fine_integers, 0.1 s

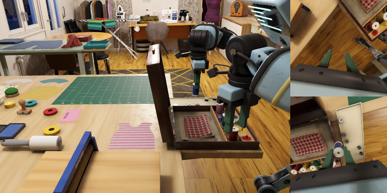R 500 -148 132, 1 -2 -100, 0 -100 2, 30. L 455 300 182, 0 -1 -100, -84 -54 0, 42. Base. Camera 652 885 523, 7 -91 -40, -100 -6 -3
50026,-14785,13207,31181,-22,86,2979,45517,30021,18249,27488,-15091,65,4225,0,0,0

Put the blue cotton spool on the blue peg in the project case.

47550,-12083,13212,31207,-13,24,2493,45489,30007,18214,27489,-15094,65,4225,-8,-9,0
